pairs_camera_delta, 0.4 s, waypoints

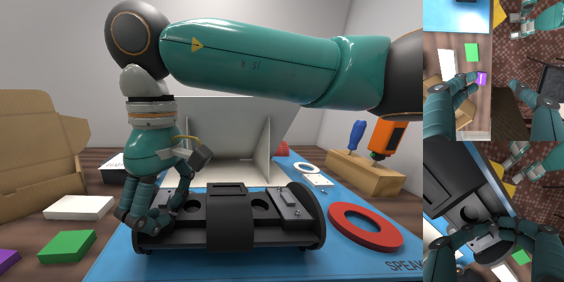R -71 117 233, 1 95 32, -49 28 -82, 15, tips 0 -17 130, 12 15 130, -12 15 130. L -297 59 138, 0 95 32, 1 32 -95, 53, tips 0 36 146, 12 -35 146, -12 -34 147. Base. Head -9 19. Camera 1085, 0 -95 -32

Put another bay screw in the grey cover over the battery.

R: position x=+0 y=+2 z=+1 grip=+1 thumb thumb_x=+0 thumb_y=-1 thumb_z=+0 index index_x=+0 index_y=+0 index_z=+0 middle middle_x=+0 middle_y=+0 middle_z=+1 | L: rotation rx=-0.2 ry=+0.5 rz=+0.3 grip=+1 thumb thumb_x=+0 thumb_y=+0 thumb_z=+0 index index_x=+0 index_y=+1 index_z=+0 middle middle_x=+0 middle_y=+0 middle_z=+0 | base forward=+0 left=+0 turn_left=+0.0
